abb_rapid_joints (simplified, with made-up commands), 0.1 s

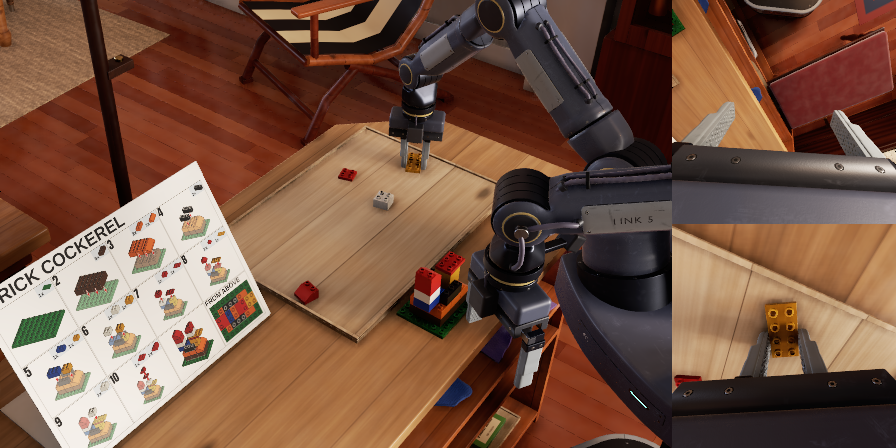R joints 60 34 -20 84 8 45 -137, 193 -669 21, 0 0 -100, -84 54 0, 31. L joints -35 29 -6 86 -15 75 35, 444 40 268, 0 0 -100, 0 100 0, 110. Torso joints 511. Base. Camera 929 653 1084, -30 -71 -64, -92 38 1
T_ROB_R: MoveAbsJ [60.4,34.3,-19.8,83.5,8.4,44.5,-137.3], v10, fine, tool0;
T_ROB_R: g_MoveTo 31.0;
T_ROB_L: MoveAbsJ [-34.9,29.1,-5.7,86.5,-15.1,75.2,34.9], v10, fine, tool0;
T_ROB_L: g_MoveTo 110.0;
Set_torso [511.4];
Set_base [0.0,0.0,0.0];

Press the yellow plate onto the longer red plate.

T_ROB_R: MoveAbsJ [60.2,34.0,-19.8,83.7,8.2,44.8,-137.2], v20, fine, tool0;
T_ROB_R: g_MoveTo 0.4;
